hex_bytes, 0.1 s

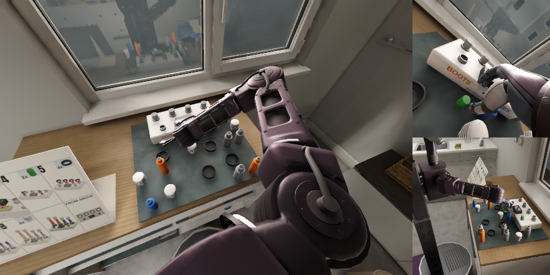R -110 503 404, -6 98 20, -27 -21 94, 46, tips 12 10 105, 20 68 106, 5 68 105, -9 34 55, -18 33 49. Base. Head -37 51. Camera 589, 0 79 61, 100 0 0

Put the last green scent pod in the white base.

8037FD8098008008006FA800800800800800800800800800800800800800800800800800800800800
